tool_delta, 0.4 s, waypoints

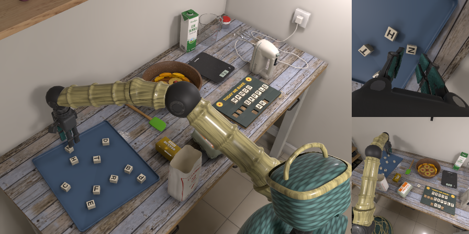R -391 1146 917, 0 100 -1, -76 0 65, 40. Base. Camera 1217, 3 74 68, 100 -4 0

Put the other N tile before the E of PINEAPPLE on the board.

R501500506500500489500
